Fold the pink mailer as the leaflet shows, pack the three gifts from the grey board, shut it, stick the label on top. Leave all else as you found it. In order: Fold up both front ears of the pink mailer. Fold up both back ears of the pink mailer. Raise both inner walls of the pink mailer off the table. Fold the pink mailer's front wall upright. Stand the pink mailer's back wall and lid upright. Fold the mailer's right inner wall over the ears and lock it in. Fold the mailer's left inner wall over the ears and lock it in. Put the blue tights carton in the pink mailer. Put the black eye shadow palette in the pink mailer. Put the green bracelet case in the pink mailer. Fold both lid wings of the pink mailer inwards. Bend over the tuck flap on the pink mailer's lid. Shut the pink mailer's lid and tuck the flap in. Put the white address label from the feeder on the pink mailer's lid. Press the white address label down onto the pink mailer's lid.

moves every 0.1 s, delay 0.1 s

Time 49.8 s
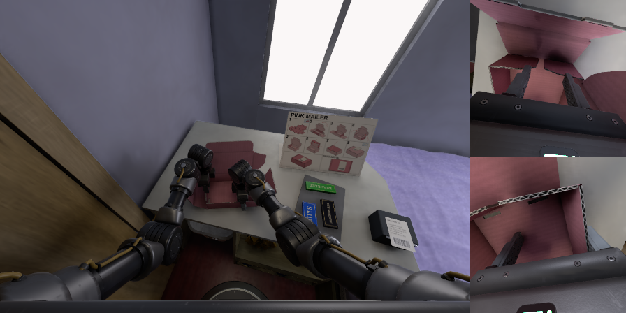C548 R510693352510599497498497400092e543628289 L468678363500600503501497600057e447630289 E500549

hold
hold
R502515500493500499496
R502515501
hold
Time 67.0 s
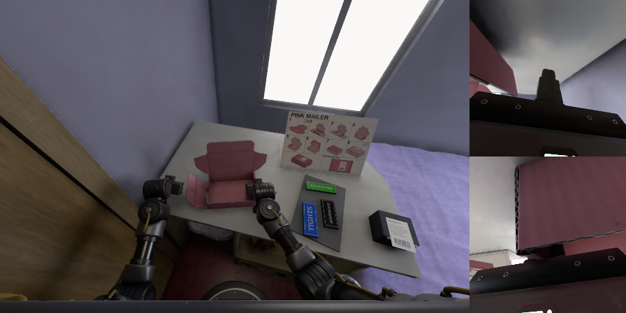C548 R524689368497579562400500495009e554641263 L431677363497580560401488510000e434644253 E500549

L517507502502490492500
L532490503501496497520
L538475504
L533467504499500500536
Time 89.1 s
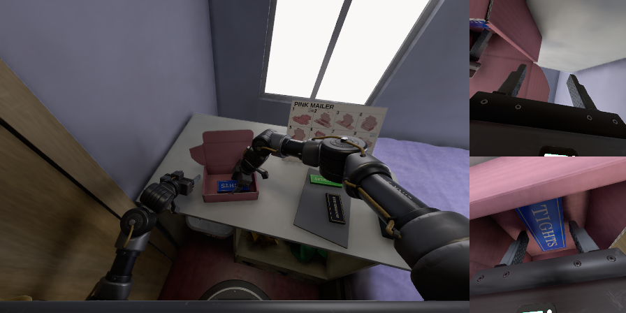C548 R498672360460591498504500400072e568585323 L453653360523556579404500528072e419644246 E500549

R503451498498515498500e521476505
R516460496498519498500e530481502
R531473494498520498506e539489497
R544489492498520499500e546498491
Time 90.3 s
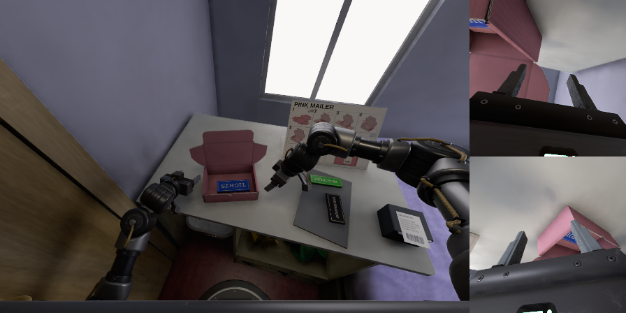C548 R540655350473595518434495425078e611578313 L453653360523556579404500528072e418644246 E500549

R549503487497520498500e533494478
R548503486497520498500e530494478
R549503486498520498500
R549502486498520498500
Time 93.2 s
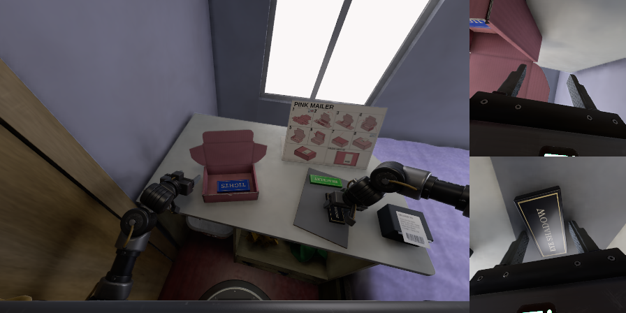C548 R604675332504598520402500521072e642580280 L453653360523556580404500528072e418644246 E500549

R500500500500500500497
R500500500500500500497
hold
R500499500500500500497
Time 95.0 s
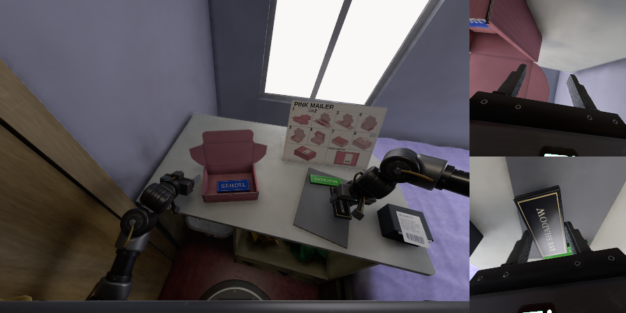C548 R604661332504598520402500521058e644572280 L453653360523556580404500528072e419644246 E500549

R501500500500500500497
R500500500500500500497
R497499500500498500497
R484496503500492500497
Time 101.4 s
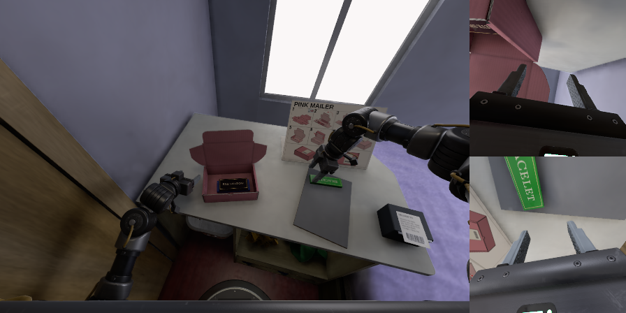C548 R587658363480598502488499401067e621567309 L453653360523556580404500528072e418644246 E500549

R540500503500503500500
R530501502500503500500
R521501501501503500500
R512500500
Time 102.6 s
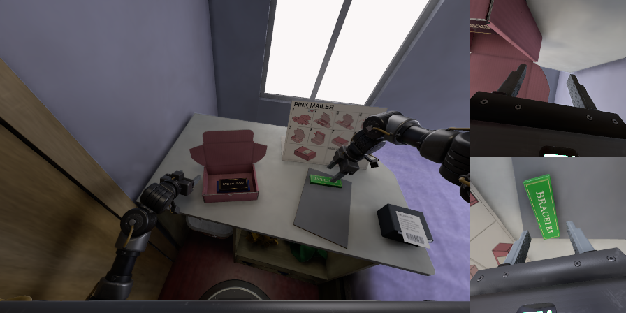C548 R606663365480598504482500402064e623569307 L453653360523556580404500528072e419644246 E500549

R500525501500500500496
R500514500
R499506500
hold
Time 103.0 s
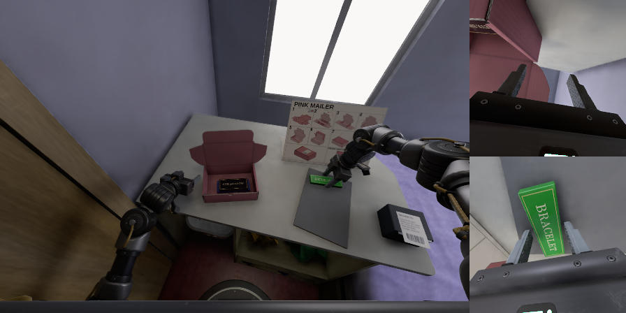C548 R606675365479598503482500402057e617576309 L453653360523556579404500528072e418644245 E500549

R500501500
hold
R500500499500500500497
R500499499500500500497
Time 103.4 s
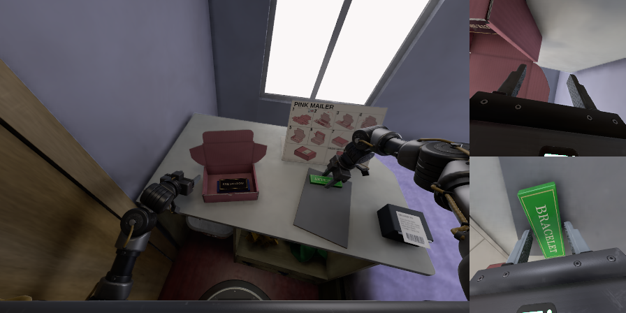C548 R606676365480598503482500402057e617577309 L453653360523556579404500528072e419644246 E500549

R500499500500500500497
R500500500500500500497
R500500500500500500497
hold
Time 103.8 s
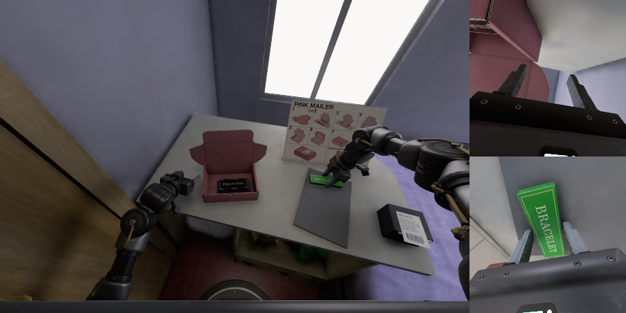C548 R606676365480598503482500402053e617577309 L453653360523556580404500528072e419644246 E500549

R500500500500500500497
hold
R500500500500500500497
hold
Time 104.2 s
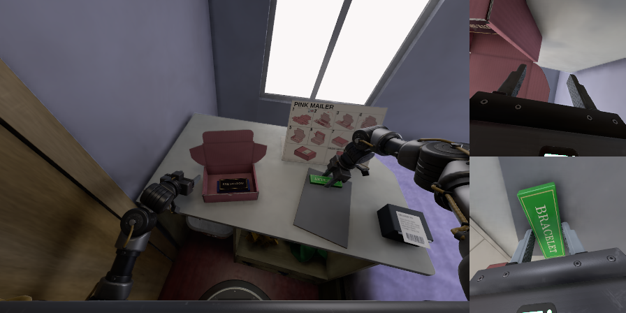C548 R606676365480598503482500402048e617577309 L453653360523556580404500528072e418644246 E500549

R500500500500500500497
hold
R500500500500500500497
R500500500500500500497
R500494500500500500497
R500484500500500500497
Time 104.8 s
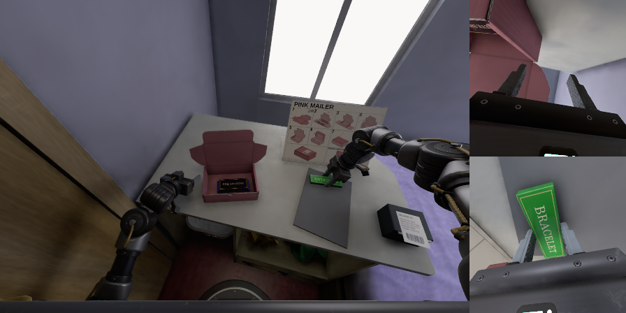C548 R606676365480598503482500402044e617577309 L453653360523556580404500528072e419644246 E500549

R500470500500500500497
R500458500500500500497
R500461500500500500497
R500478500500500500497
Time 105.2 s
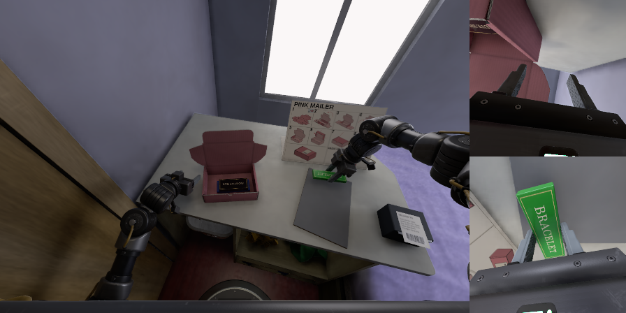C548 R606663365480598504482500402044e622570307 L453653360523556580404500528072e418644246 E500549

R499494500500500500497
R499500500500500501497
R500501500500500501497
R500500499500500500497
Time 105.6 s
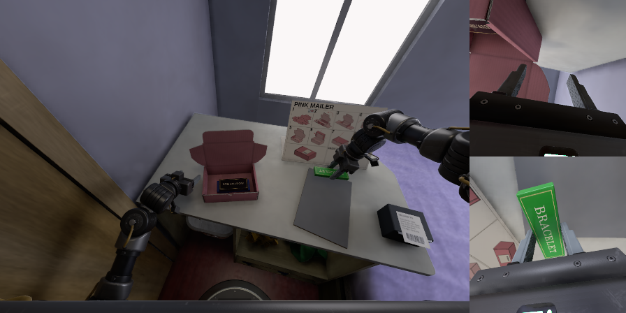C548 R606660365479598504482500402044e624567306 L453653360523556579404500528072e418644245 E500549

R500500499500500500497
R497499500500500500497
R481496499500499500497
R462492497500497500497e498494502
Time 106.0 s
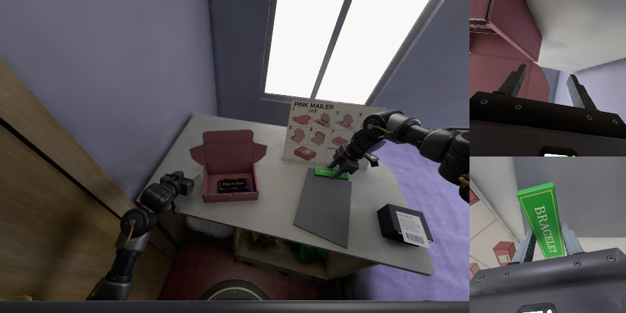C548 R605660365479598504482500402044e624567306 L453653360523556580404500528072e418644246 E500549

R449491495500496500497
R445492495500496500497
R445495495500497500497
R446496495500497500497
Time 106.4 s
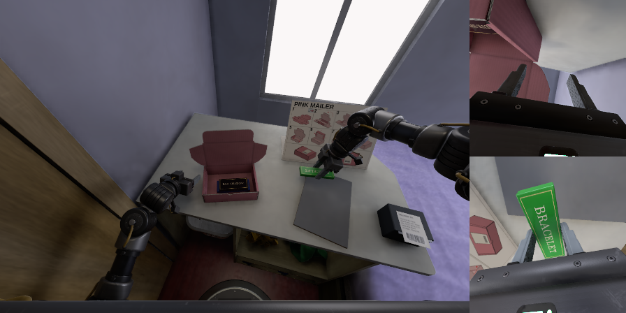C548 R585657364479598503487500401044e622566309 L453652360523556580404500528072e419644246 E500549

R447497494500497500497
R446496494499496500497
R446496494499496500497
R445496495499496501497e471501516
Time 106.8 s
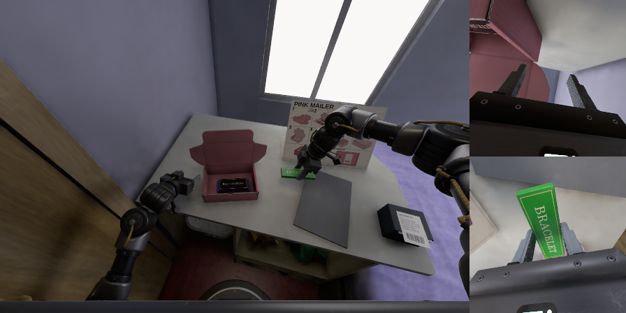C548 R564655362479598501492500400044e614568314 L453652360523556580404500528072e418644246 E500549

R446498495500497501497e470500516
R446498496500497500497
R447498496500496500500
R446497496499496500500
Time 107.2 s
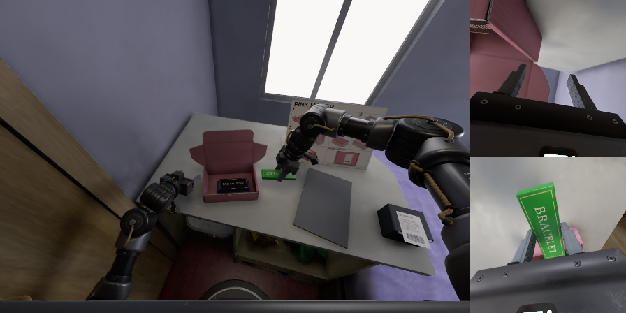C548 R543655360479598500496499400044e602568320 L453653360523556579404500528072e418644246 E500549

R446499497499497500497
R446499497500497500497
R446500498500497501500
R446500500501496501497
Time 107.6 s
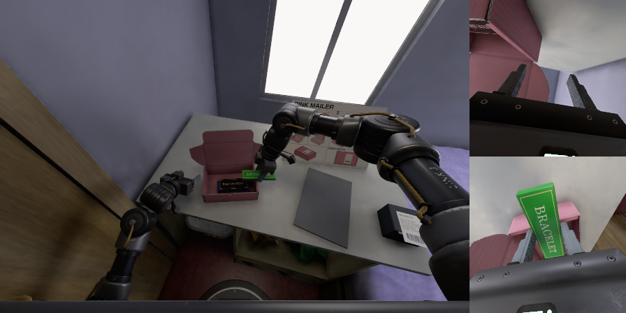C548 R522654359479598498501498400044e585569325 L453653360523556579404500528072e419644246 E500549

R447502501501496500497
R450507501502497499497
R462519500501499500497
R478530500
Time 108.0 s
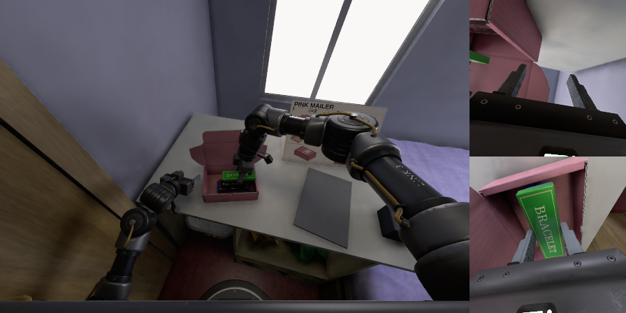C548 R501656359479598499505500400044e566571328 L453653360523556579404500528072e419644246 E500549

R493531500
R499524500501500500497
R501516500501500500497
R500511500500500500515
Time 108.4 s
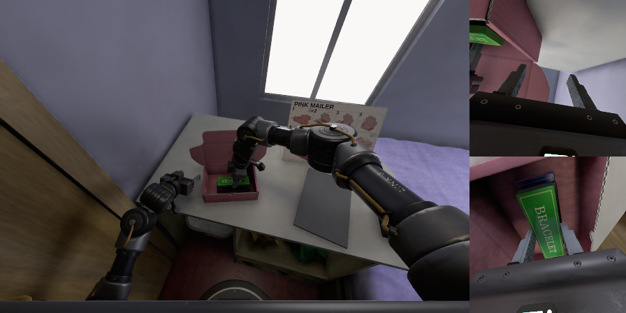C548 R497667359479598499505500400044e557577326 L453653360523556579404500528072e418644246 E500549

hold
R500502500
hold
hold
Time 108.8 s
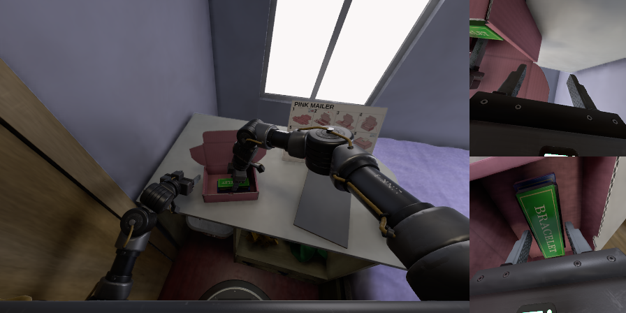C548 R498669359479598498505500400059e557579325 L453653360523556579404500528072e419644246 E500549

hold
hold
hold
R500495500e499491501 L500495500e500495500
R500487500e499483501 L500486500e500486500
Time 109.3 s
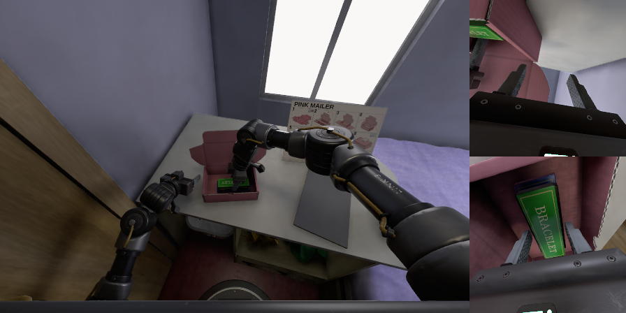C548 R498669359479598498505500400059e557579325 L453653360523556579404500528072e419644246 E500549

R500477500e500476501 L500477500e500479500
R500473499e501475500 L500473499e500476501
R500472499e501475501 L500473499e500476501
R500476500e500476500 L500475500e500477501
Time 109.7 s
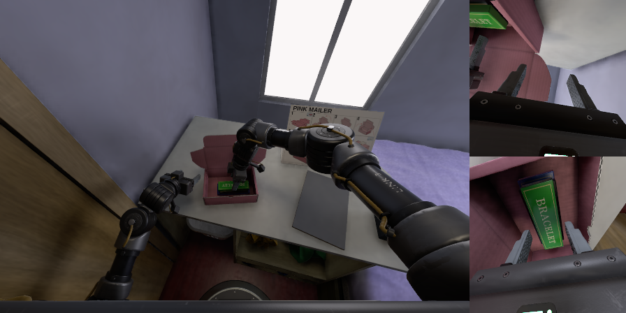C548 R498669359479598499505500400059e557578326 L453652360523556580404500528072e419644246 E500549

R500482500e498480499 L500482501e500478498
Le501486498
hold
L501500499
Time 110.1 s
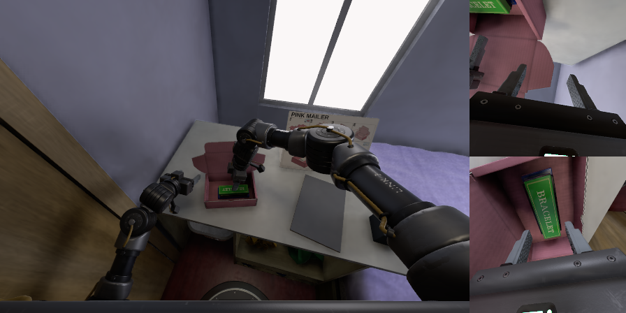C548 R498669359479598499505500400059e557578326 L452653360523556580404500528072e419644246 E500549

hold
hold
hold
R502496500506502505500
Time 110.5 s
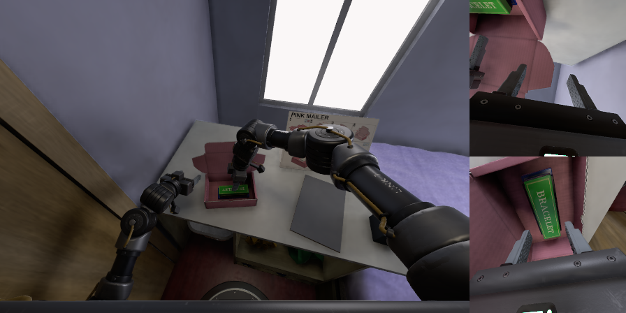C548 R498670359479598498505500400059e557578326 L453653360523556579404500528072e419644245 E500549

R505492501512505510500
R510492502515507513500 L500500500
R512494504515507513500
R513498504514507513500
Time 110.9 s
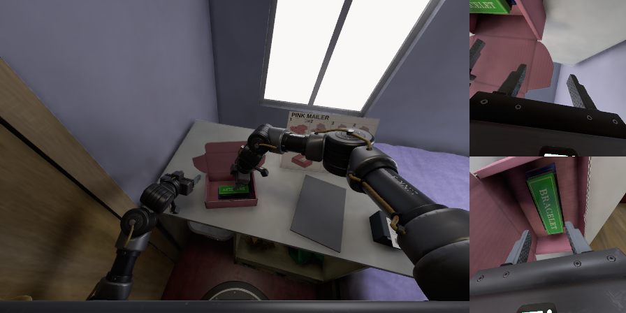C548 R499667360470594512499513401059e572581324 L453653360523556579404500528072e419644246 E500549

R512498504514507513513
R512499504514508512500
R513500504514508512500
R514499503514508512500
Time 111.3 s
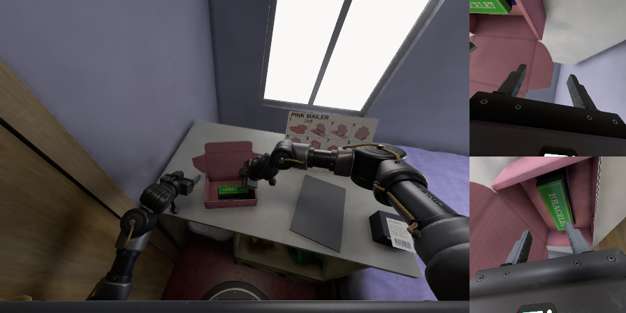C548 R504667361457584533486530406061e591588318 L453653360523556579404500528072e419644246 E500549

R514498503514508512500
R513497504514509511500e526521475
R512497504514510510500e519520477
R511495504514512509500
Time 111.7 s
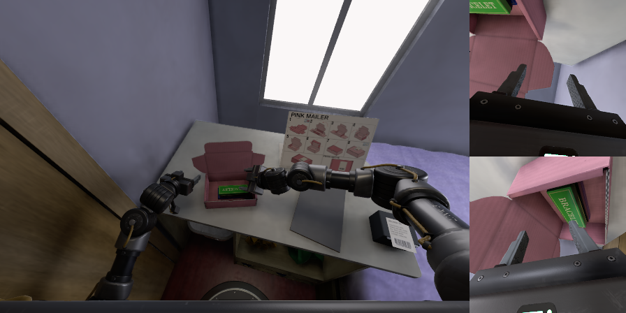C548 R509666363450568553470544415072e603597308 L452653360523556579404500528072e418644246 E500549

R511494503514513507500
R511493503512515504500
R511492503509517500500
R510491503504518496500
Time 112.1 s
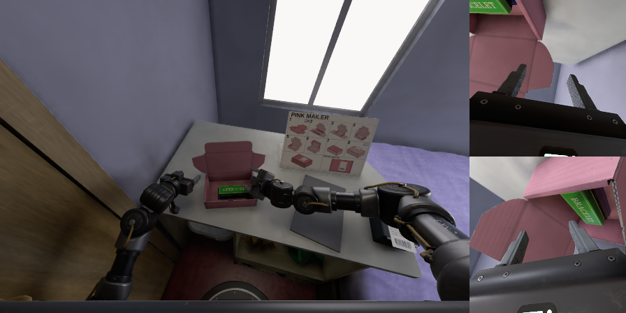C548 R514664364456553572452554431072e606605300 L453653360523556579404500528072e419644246 E500549

R509491502500518492500
R509491501497517490500
R510491501495516489500
R511490501493516489500
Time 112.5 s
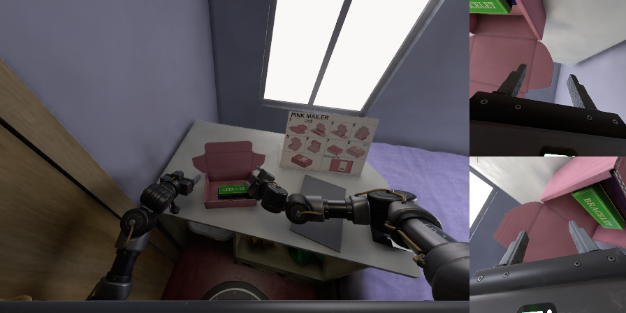C548 R518661365479554581442560445072e601610299 L453653360523556580404500528072e419644246 E500549

R510491500492515491500
R510492500491514497500
R511492500492513505500
R512494499494510512500
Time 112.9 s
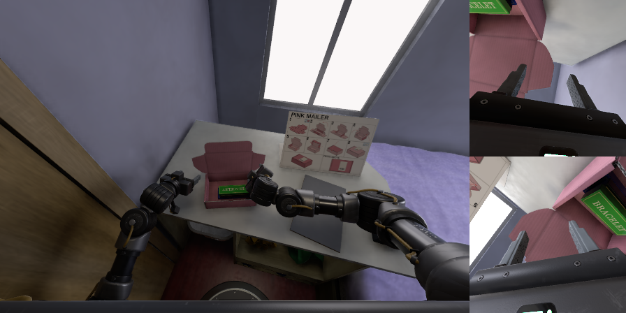C548 R522657365501564577438561450072e595614299 L453653360523556579404500528072e419644246 E500549

R513494498497507517500
R514495499499505519500
R514494500501504519500
R513495500502504519500e497525455
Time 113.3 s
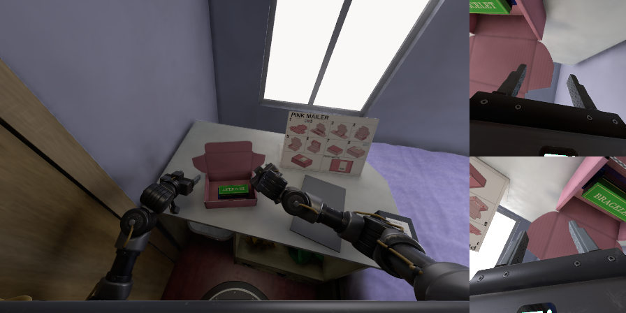C548 R527655364496569572423544454072e594626283 L453653360523556579404500528072e419644246 E500549

R513495500502503520500e496521458
R513496500502503520500e495517463 L500500500
R512497500502503520500
R509497499502503520500
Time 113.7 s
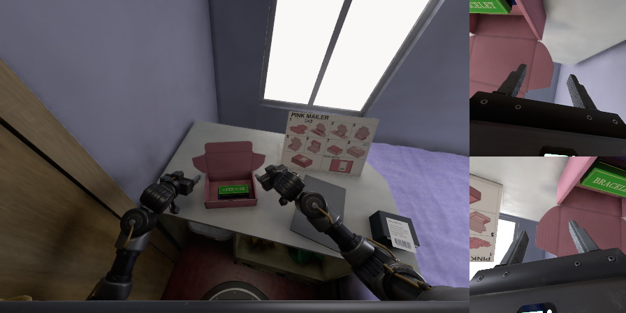C548 R532653364481564574412522459072e592636266 L453653360523556579404500528072e419644246 E500549

R506498499502503519500
R503499499501502513500
hold
hold
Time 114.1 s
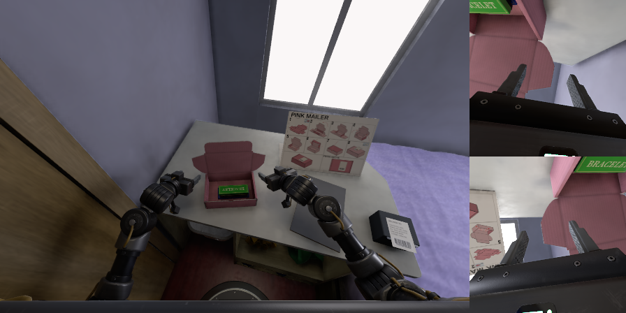C548 R535653364470557577407501463072e593638258 L453653360523556580404500528072e419644246 E500549

hold
R494500517501493500500 L504500517500507500500
R488501533501485500500 L509501533500515500500
R485502543500481500500 L510502544500519500500
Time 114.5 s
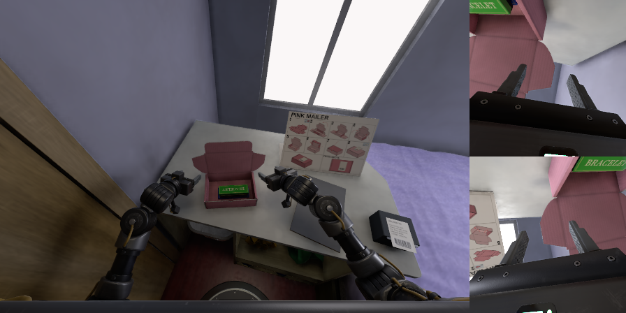C548 R534653366467556576408500460072e593637261 L453653362525556579405500530072e418644249 E500549

R484503542499482500500 L510504542500518500500
R485502530499488500500 L510502531500512500500
R487502515500495500488 L511502517500506500487
R488502501 L512502503
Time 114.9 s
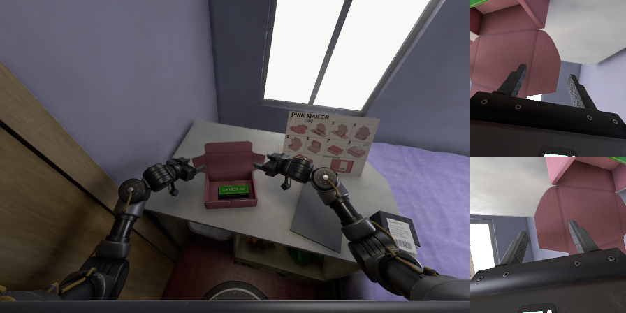C549 R529654380451556567419500441072e592630278 L458654376542556572414500550072e413638267 E500549

R490502494500500500466 L511502495500500500469
R492502489 L510502490
R493502486500499500460 L509502487500500500467
R491501486500499500473 L510501487
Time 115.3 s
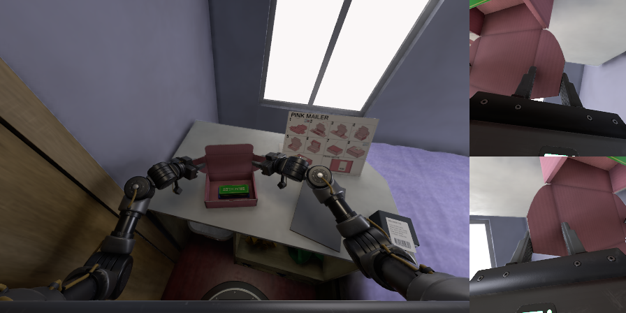C548 R525655380451556567420500440041e590631279 L461655377542556571414500551039e415638269 E500549

R492500488500500500474 L509500489500501500490
R495500493 L505500494500500500485
R498500497500501500500 L503500497500499500500
R497500499500506501500 L503500499500493500500
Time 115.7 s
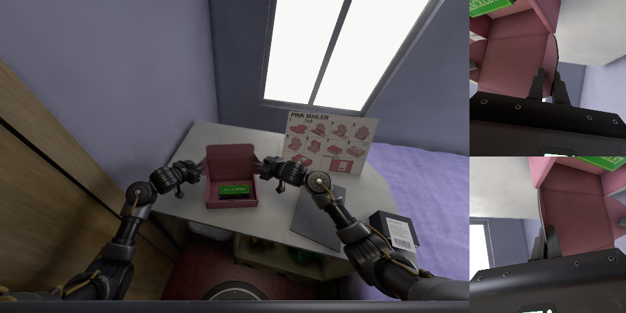C548 R523655376451556566420501440002e589632276 L464655373543556571414499552015e416639265 E500549

R497500499500513501500 L503500500500487500500
R498500498500519500500 L502499499500482500500
R498500498500520500500 L502499498500480499500
R498500498500517501500 L502500498500483499500
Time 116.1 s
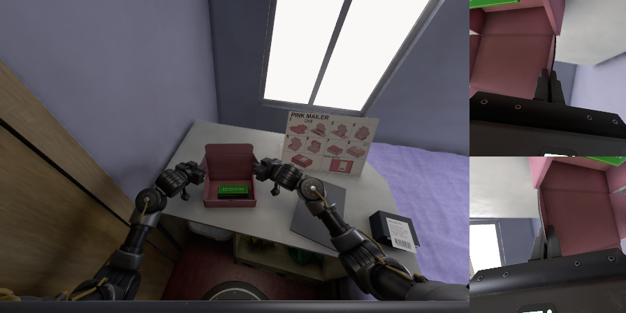C548 R521655375461556573412501452002e584636272 L465655372532556577408499539002e422642260 E500549

R498501499500514501500 L502500499500486499500
R498500500500512501500 L501500500500488500500
R498500500500512500500 L502500500500488500500
R498500500500514500500 L502500500500485499500
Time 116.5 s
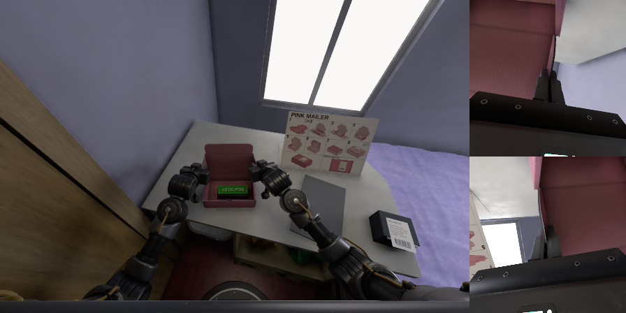C548 R520655375477556580404500472002e578638269 L466655372515556581402499519002e429643258 E500549

R497500500500518500500 L503500500500482499500
R496500500500520501500 L503500500500480499500
R496500500500519501500 L503500501500481500500
R498500500500512500500 L502500500500487500500
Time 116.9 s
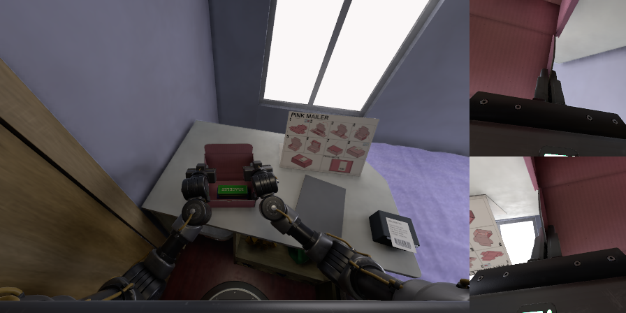C548 R519655375496556583400500494002e569637274 L467655372496556583400500496002e439642262 E500549

R499500500500505500500
hold
hold
hold
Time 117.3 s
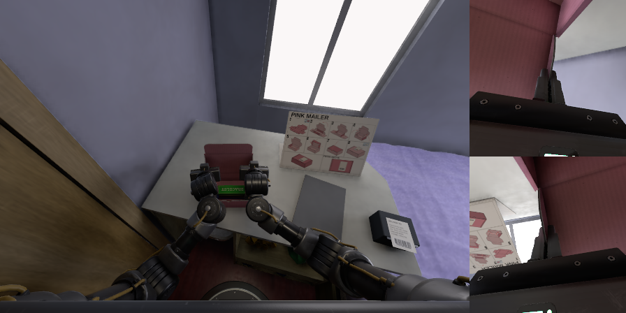C548 R519655374504556583400500505002e564636277 L468655372487556582401500485002e446640264 E500549

R500502495508500500500 L500501495508500501500
R501504489515500501500 L500503490515500501500
R501506484520500501500e512510478 L500505485520500501500
R502507484520501501500e509508480 L501506485520500502500
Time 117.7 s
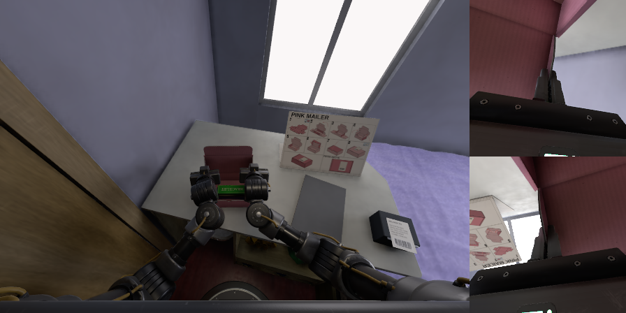C549 R519655372504547588400499504002e566638273 L468656370487548587401501485002e443642259 E500549

R502509486520501501500 L501508486521499502500
R502510488520501501500 L501509488520499502500
R501511488520500501500 L501510488520500502500
R501512489519500501500 L501510488519500502500
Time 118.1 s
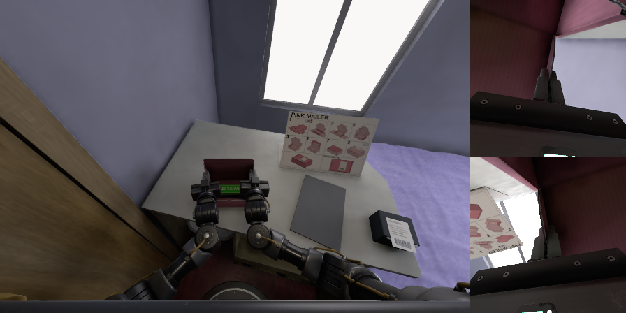C548 R519658367503521598400496504002e568641265 L468658365486521597401504485002e438645250 E500549

R501512490517501502500 L500510490518500502500
R501510492514501502520 L501508492515500501500
R501507495509501501500 L501505496509500501500
R501504497503500500500
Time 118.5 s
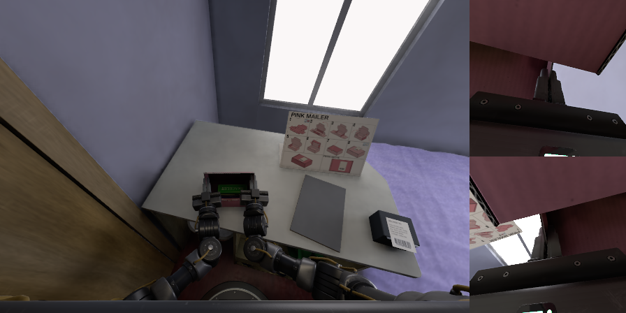C548 R519661363503496600400494503002e563642261 L468662360487496599401506487002e439645247 E500549

R500501499
hold
hold
R500500498
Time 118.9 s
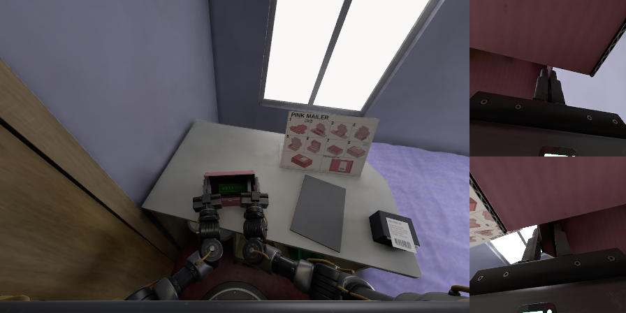C548 R519663362503493600400494503022e562642261 L468663360487494599401506487002e440645247 E500549

R502500487
R504500475
R505499466e514504480
R505498465500500499500e516503481
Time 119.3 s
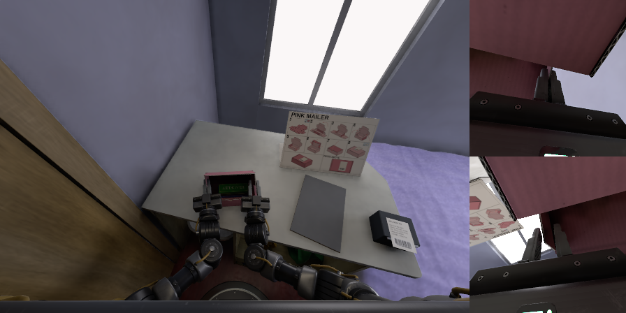C548 R520663356503493600400494503022e564643257 L469663360487494599401506487002e440645247 E500549

R504497466497497493500
R503494467494494487512
R502488470494492483500
R499482473496492482500
